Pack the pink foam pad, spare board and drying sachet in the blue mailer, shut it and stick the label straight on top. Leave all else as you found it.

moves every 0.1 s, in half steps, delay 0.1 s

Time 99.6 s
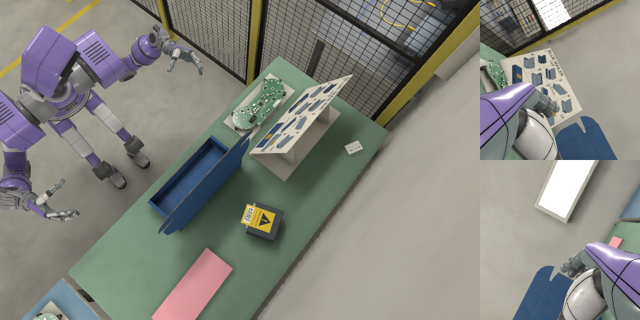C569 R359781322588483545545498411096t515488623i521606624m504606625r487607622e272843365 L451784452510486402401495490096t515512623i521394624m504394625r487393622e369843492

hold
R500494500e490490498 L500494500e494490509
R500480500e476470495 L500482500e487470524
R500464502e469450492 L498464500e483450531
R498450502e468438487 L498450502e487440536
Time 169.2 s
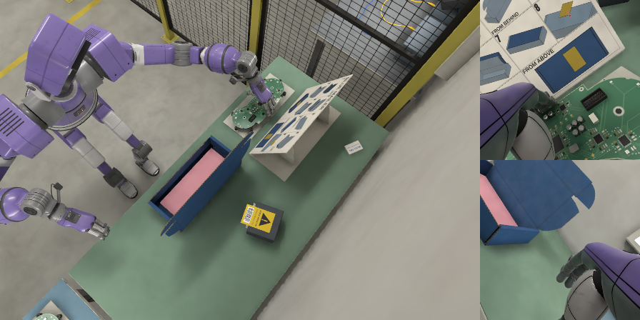C569 R379806299521594473594473478060t515509624i521584625m504584625r487585621e274789320 L527828438495600504425494566096t507524617i522384620m504388628r487387620e445793478

L497516505
hold
Lm500504501
hold
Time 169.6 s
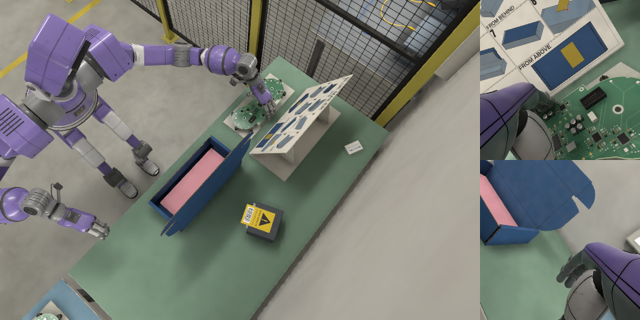C569 R379806299521594473594473478060t515509624i521584625m504584625r487585621e274789320 L527830438495600504425494566096t507524617i522384620m504388628r487387620e444794478

Li499504502m500503501r500504502
Lt500501500i500501501m500501501r500501501
Li500499500m500499500r500500499
Lt500503498i500499499m500499499r500499499
Lt499506496i500497498m500499499r500499499
Lt500505497m500499499r500499499
Lt502504498i500497498m500493496r500495497
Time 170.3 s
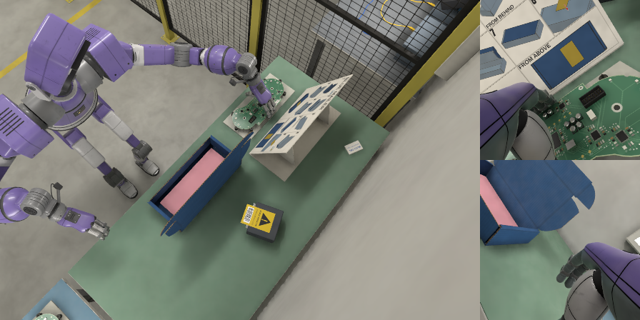C569 R379806299521594473594473478060t515509624i521584625m504584625r487585621e275789320 L526831438495600504425493566096t507525616i523381618m504384627r487384619e444794478

Lt505503498i499494495m500494491r500494493
Lt508505496i499494494m500491486r500491491
Lt504508492i499493493m500487486r500490490
Lt502506494i499496495m500498496r500494494
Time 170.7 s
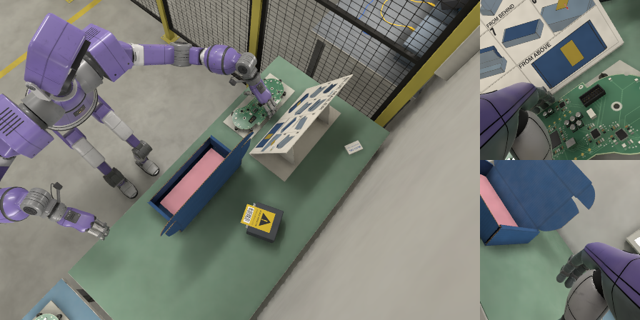C569 R379806299521594473594473478060t515509624i521584625m504584625r487585621e275789320 L526831439495600504425493565096t512530613i522376613m504377618r487377612e444794478

Lt501494504i499508506m500508505r500506504
L500502500t502492506i500507505m500509505r500505504
L500504500498500498500t501491506i500507505m500507504r500504504
L500506500t500498501i500504502r500504504
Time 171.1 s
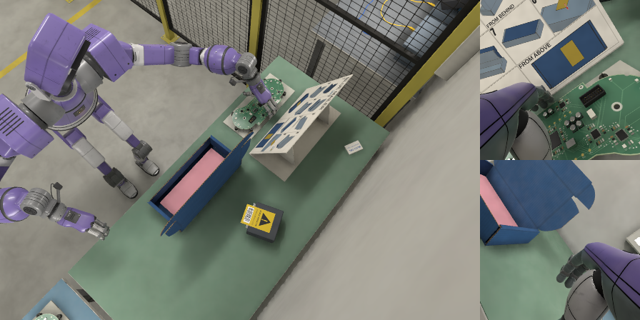C569 R379806299521594473594473478060t515509624i521584625m504584625r487585621e275789320 L526831439495600504425493565096t515530613i521379615m504379616r487377611e444794478

L500504498
L500504500498500500500t501500500
L500504500498500498500t500498501
L498502502t500499500
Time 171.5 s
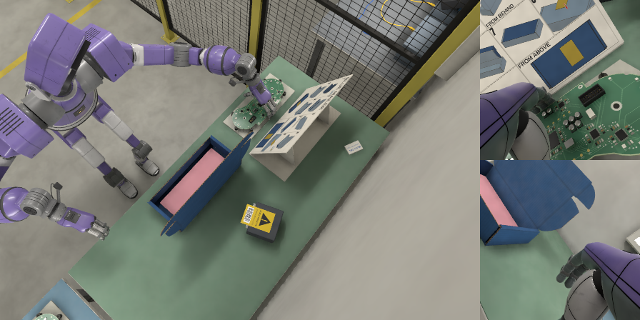C569 R379806299521594473594473478060t515509624i521584625m504584625r487585621e275789320 L526832438496600503424495565096t515527614i521382616m504382618r487381614e443795478

L498502502t500497502i500503502m500501501r500506503
L497500504t500493503i500505502m500503501
L497500504t500494503
Lt500501499i501500500m500499499r500497498
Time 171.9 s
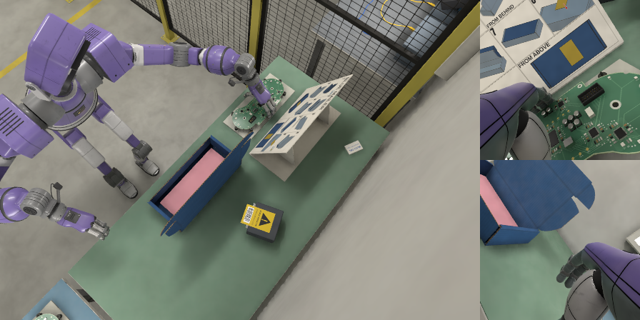C569 R379806299521594473594473478060t515509624i521584625m504584625r487585621e274789320 L526832438497600503424496565096t515523616i521382617m504383618r487384616e443796479

Lm500497499r500496497
Li500500501
Lt498502500
Lt493498502
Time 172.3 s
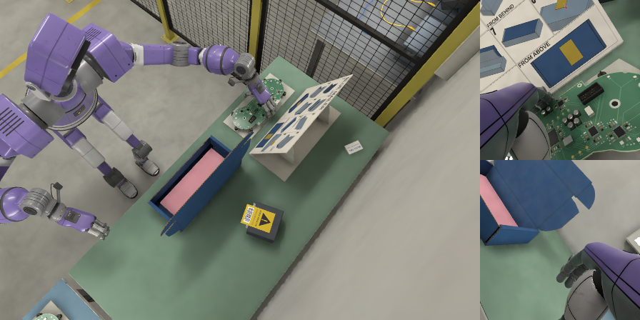C569 R379806299521594473594473478060t515509624i521584625m504584625r487585621e275789320 L526832439497600503424496565096t515524616i521379616m504381618r487380614e442796479

Lt493488506
Lt491487505
Lt493485504
Lt497477505
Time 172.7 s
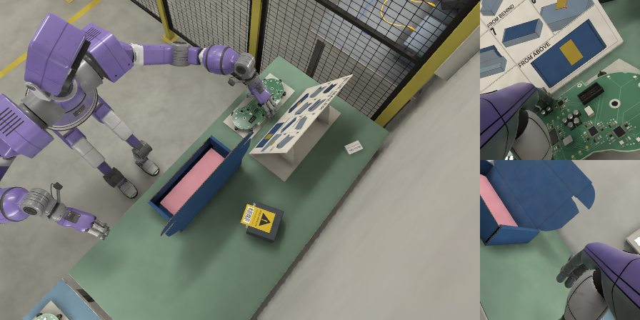C569 R379806299521594473594473478060t515509624i521584625m504584625r487585621e275789320 L526832439497600503424496565096t505513621i521379616m504381618r487380613e442796479

Lt501476505
hold
Lt500490501
Lt497493500
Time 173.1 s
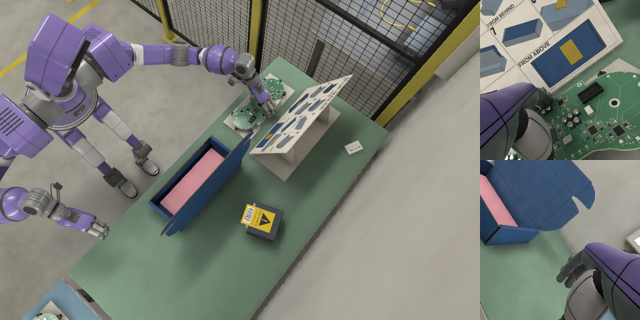C569 R379806299521594473594473478060t515509624i521584625m504584625r487585621e275789320 L526832439497600503424496565096t504494625i521378615m504380617r487379613e442796479

L500502500t496496500
Lt498497500
Lt500496501
Lm499501501
L500496500
L500490500
L500482500
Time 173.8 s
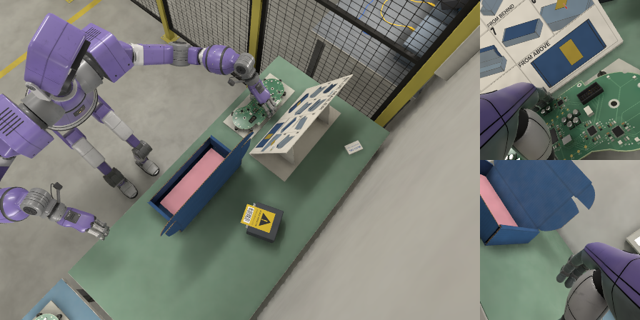C569 R379806299521594473594473478060t515509624i521584625m504584625r487585621e275789320 L526832439497600503424496565096t502496625i521378615m504380618r487379613e442796479

L500474500
L500464498
L500456498t499496500
L500462500
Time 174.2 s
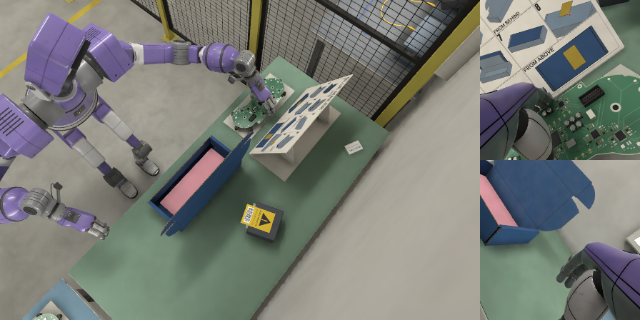C569 R379806299521594473594473478060t515509624i521584625m504584625r487585621e275789320 L526827439497600503424496565096t502493626i521380616m503380618r487380613e443794480

hold
hold
hold
L494496507490500490500t513514499i500506503m501505502r500504502
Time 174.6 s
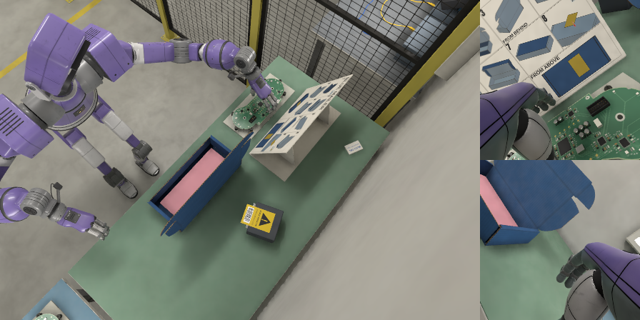C569 R379806299521594473594473478060t515509624i521584625m504584625r487585621e274789320 L526822439497600503424496565094t501490625i521382617m503381618r487380613e444792480

L487490516480500478500t514508499i500512507m501510506r500509506
L481486523475500472500t511509499i500513507m500513507r500512507
L481486523475500472500t504507499i500513504m500512504r500511506
L483486521477500473500i500513502m500512501r500512503
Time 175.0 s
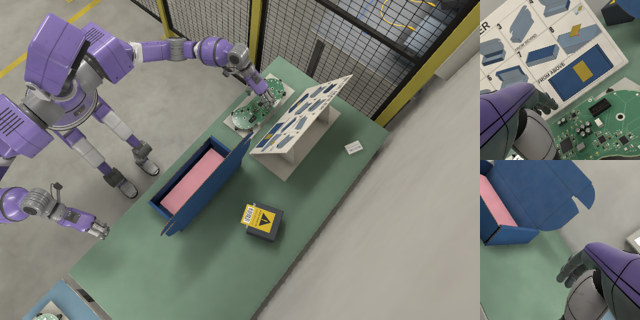C569 R379806299521594473594473478060t515509624i521584625m504584625r487585621e275789320 L524820441509599492425512565094t514500625i521392623m504390624r487388619e437797486

L483488521477500473500t500503500i500509501m500511501r500511501
L483488523475500472500t500499500i500510500m500513500r500512500
L483490521475500472500t500496500i500512500m500512500r500512500
L486498520477500473500t500491500i500511500m500512500r500512500
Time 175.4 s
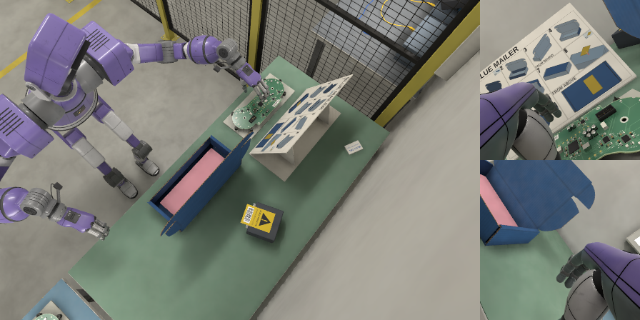C569 R379806299521594473594473478060t515509624i521584625m504584625r487585621e274789320 L521817445529592475430538560084t515505625i521407626m504406625r487403622e425806489

L487508516477500473500t500489500i500512500m500512500r500512500
L485516513477500473500t500489500i500512500m500512500r500512500
L485520513475500472500t500490500i500512500m500512500r500512500
L485522513475500472500t500490500m500511500r500512500
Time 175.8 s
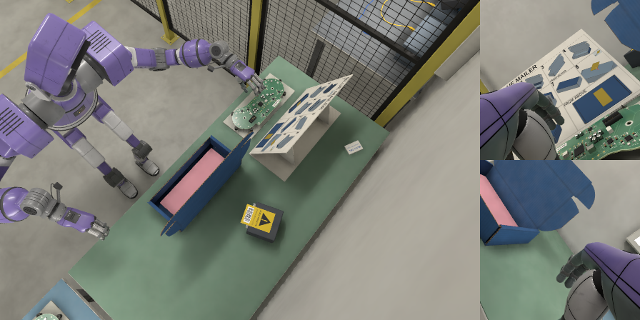C569 R379806299521594473594473478060t515509624i521584625m504584625r487585621e275789320 L519817448546580461440561552056t515493625i521423626m504422625r487419622e414816485

L487522512475500472500t500490500i500506500m500505500r500505500
L487522512477500473500t500489500m500504500r500505500
L488524510477500473500i500501500m500501500r500503500
L493524505478500475500t500494499i500505499m500504500r500503500
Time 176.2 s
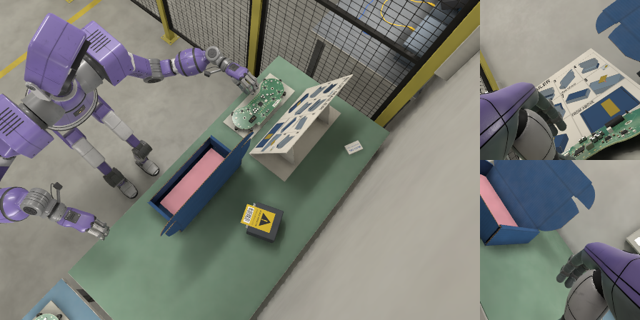C569 R379806299521594473594473478060t515509624i521584625m504584625r487585621e275789320 L516821450560561448454579540034t515481625i521432626m504431625r487430622e408824475

L500526500484500478500t500498500i500501500m500501500
L507528493487500483500t500497500i500502500
L512528490492500490500t501490498i500504499m500502499
L510516492495500495500t500498500i500499500m500499500
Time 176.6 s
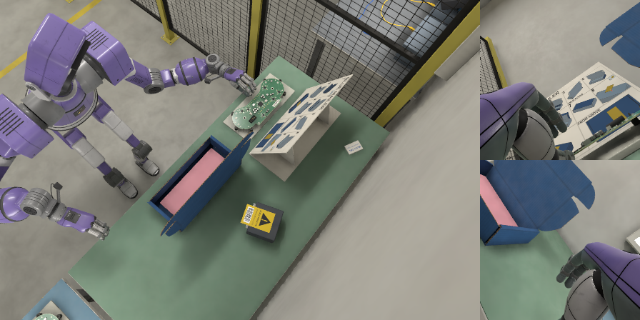C569 R379806299521594473594473478060t515509624i521584625m504584625r487585621e275789320 L516825450569543441467590528026t515475625i521434625m504434625r487432622e409827465

Lm500499500
L498502500
hold
L500502500
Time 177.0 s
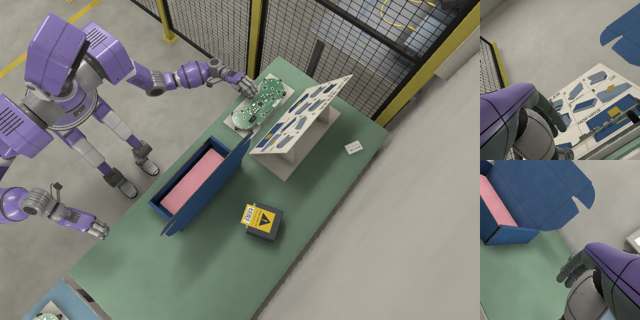C569 R379806299521594473594473478060t515509624i521584625m504584625r487585621e275789320 L517827449570540440470592526024t515472624i521434625m504433625r487432622e410827463

L507502495
L515502489
L519502486
L517500485
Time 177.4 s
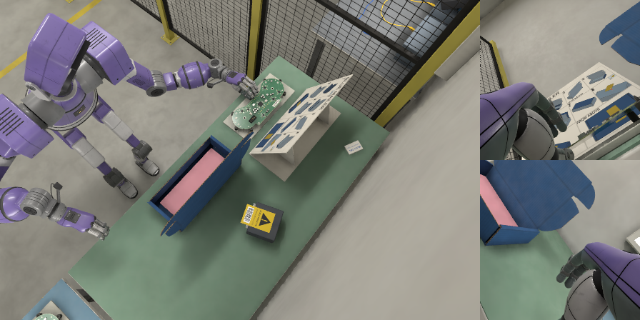C569 R379806299521594473594473478060t515509624i521584625m504584625r487585621e274789320 L519828448569540440469592526024t515473624i521434625m504433625r487432622e411827463

L515496489
L512492490
L510486492
L507484493
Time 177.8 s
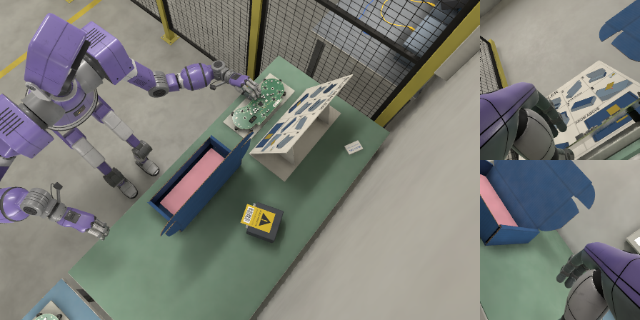C569 R379806299521594473594473478060t515509624i521584625m504584625r487585621e275789320 L522827445569540440469592526025t515474625i521434625m504433625r487432622e414826461

L507480495
L507480495
L505486497
hold
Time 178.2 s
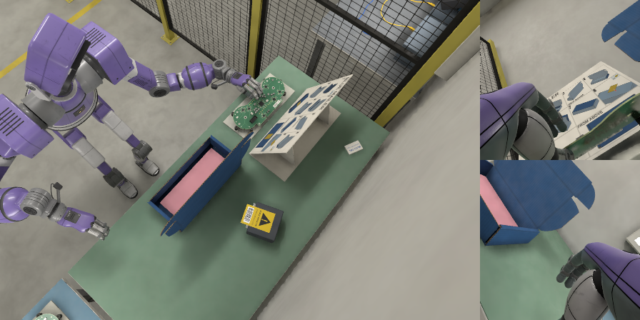C569 R379806299521594473594473478060t515509624i521584625m504584625r487585621e275789320 L523823444569540440469591526026t515474625i521434625m504433625r487432622e415825461

Lt500499499
Lt500498499
Li500503500m500502500r500503500
Lt500501500i500505500m500505500r500505500
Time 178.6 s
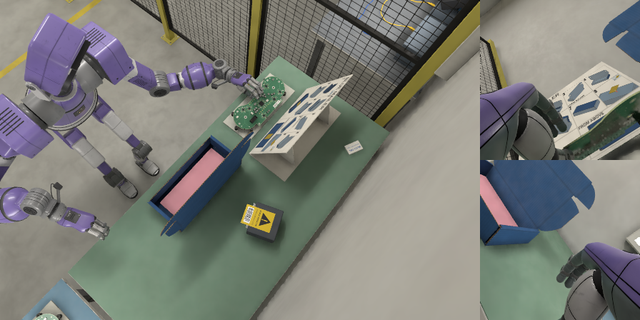C569 R379806299521594473594473478060t515509624i521584625m504584625r487585621e274789320 L524823444569540440469591526025t515474624i521434625m504433625r487432622e415825461

Li500505500r500505500
Li500505500m500505500r500505500
Li500505500m500505500r500505500
Li500505500m500505500r500505500
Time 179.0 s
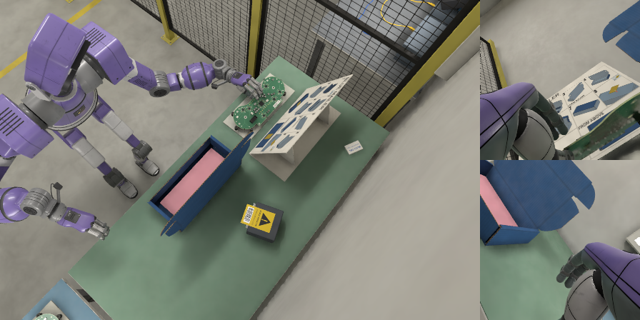C569 R379806299521594473594473478060t515509624i521584625m504584625r487585621e274789320 L524823444569540440469591526022t515475624i521439625m504438625r487438622e415825461

Li500505500m500505500r500505500
Li500506500m500505500r500505500
Li500506500m500505500r500505500
Lt500498500i500503500m500503500r500505500
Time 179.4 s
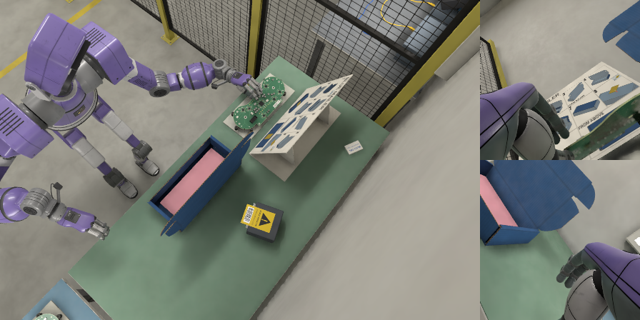C569 R379806299521594473594473478060t515509624i521584625m504584625r487585621e275789320 L524823444569540440469591526016t515476624i521446626m504445625r487445622e415825461

Lt500492499i500503498m500500499r500505500
Lt501484496i500506496m500501498
Lt502478493i499508495m500503497
Lt502482494m500504498
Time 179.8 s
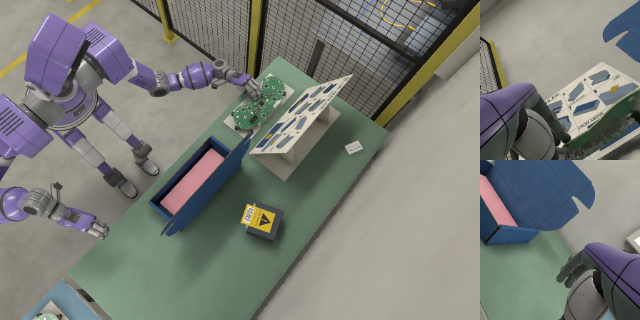C569 R379806299521594473594473478060t515509624i521584625m504584625r487585621e275789320 L524823444569540440469591526004t515469623i521453624m504448624r487451622e415825461

Li499510496m500505499r500502500
Lt501486496i500512495r501505498
Li500514494m500504499
Lt501483495m501504499r501505498
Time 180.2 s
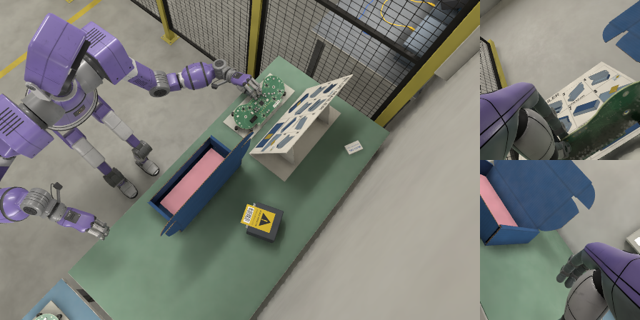C569 R379806299521594473594473478060t515509624i521584625m504584625r487585621e275789320 L524823444569540440469592526000t516464622i522453624m504452623r487452622e415825461

Lt501481494i496512495r501503499
Lm500504499
Li499513494r501503498
L500492498
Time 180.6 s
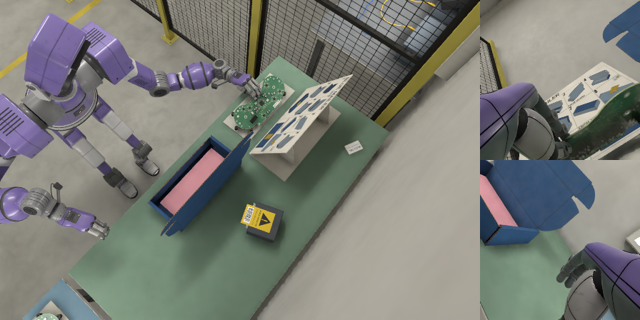C569 R379806299521594473594473478060t515509624i521584625m504584625r487585621e275789320 L524823444569540440469592526000t516465624i523454624m504453624r488453622e415825461

L500480498
L498470500
L497462504
L495452503m501504498r500501499
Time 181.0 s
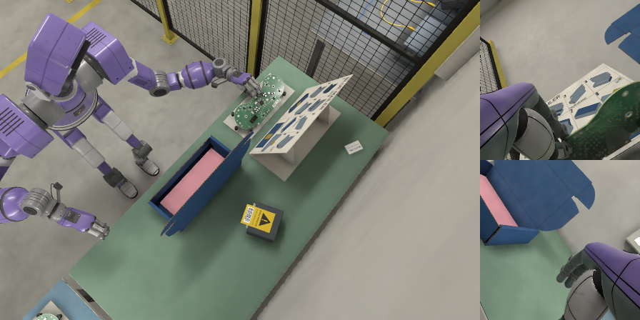C569 R379806299521594473594473478060t515509624i521584625m504584625r487585621e274789320 L524819444569540440469591526000t516465624i522454624m504453624r488454621e415825462

L495448503
L498466502
L500486502
hold
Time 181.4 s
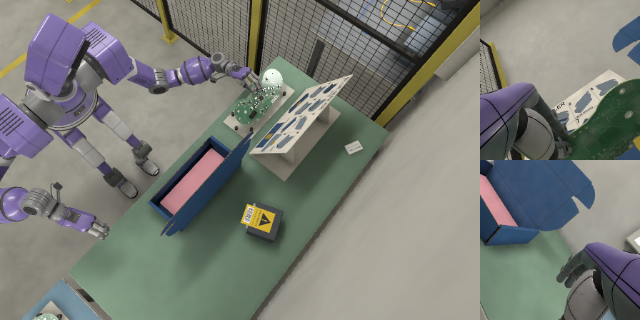C569 R379806299521594473594473478060t515509624i521584625m504584625r487585621e275789320 L523811445569541441469591526000t516465624i522453624m504453624r488453621e414825465

hold
L498474489502500502500
L495448476503500505500
L489438465505500505500m501505497r500501500
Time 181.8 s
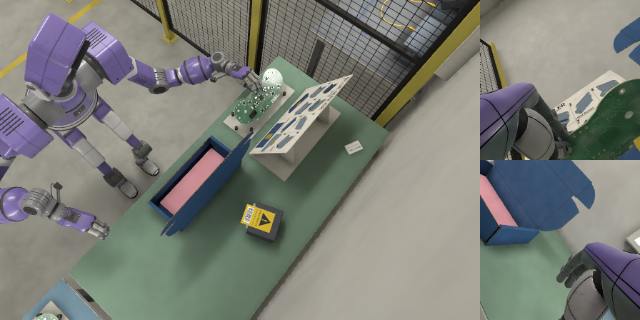C569 R379806299521594473594473478060t515509624i521584625m504584625r487585621e275789320 L523809444569541441469591527000t516465624i522453624m504453624r488453621e414825465

L482446458505500505500
L470458445505500505500
L462468435505500505500
L456476426505500505500
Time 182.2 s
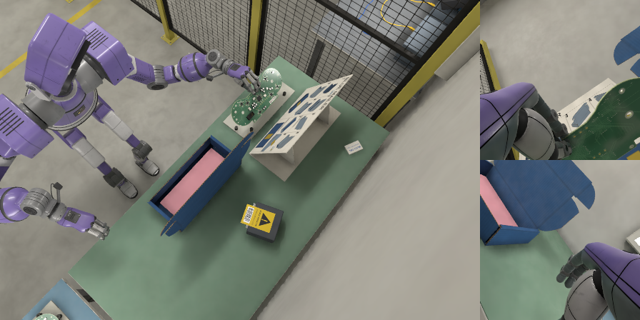C569 R379806299521594473594473478060t515509624i521584625m504584625r487585621e275789320 L519798436567546442465589530000t516465624i522453624m505453624r487453622e412824469

L452478423503500505500
L450482423503500505500e479516473
L448488424e477520461
L448494426502502502500e475520454
